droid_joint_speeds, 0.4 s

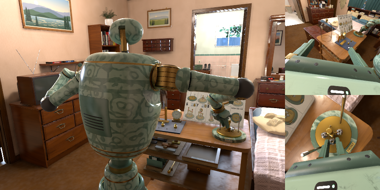R joints 83 61 -100 102 -156 77 67, 533 -390 77, 41 -26 -88, -54 -84 0, 21. L joints -38 35 78 123 -78 91 -85, 277 454 332, 77 -59 -26, -63 -77 -11, 110. Torso joints 319. Base. Camera -656 -623 537, 79 57 -23, 58 -82 -2

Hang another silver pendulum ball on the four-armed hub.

[-0.04, -0.02, 0.00, -0.03, -0.02, -0.03, 0.03, 1.00, 0.00, 0.00, 0.00, 0.00, 0.00, 0.00, 0.00, 0.00, 0.000, 0.000, 0.000, 0.000]
